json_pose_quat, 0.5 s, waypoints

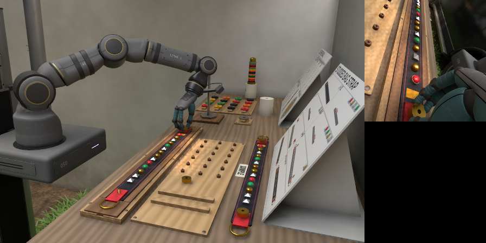R 443 243 815, 0 0 -100, -48 -88 0, 15, tips 12 25 104, 20 53 106, 5 53 105. Base. Camera 778 -741 1140, -32 91 -28, 94 33 1
{"arm": {"position": [0.443, 0.243, 0.815], "rotation": [0.001, 0.969, -0.248, 0.000], "gripper": 0.015, "thumb": [0.012, 0.025, 0.104], "index": [0.020, 0.053, 0.106], "middle": [0.005, 0.053, 0.105]}, "base": [0.000, 0.000, 0.000]}

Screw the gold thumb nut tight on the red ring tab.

{"arm": {"position": [0.443, 0.242, 0.817], "rotation": [-0.001, 0.980, 0.201, -0.001], "gripper": 0.024, "thumb": [0.012, 0.021, 0.105], "index": [0.020, 0.058, 0.106], "middle": [0.005, 0.058, 0.105]}}
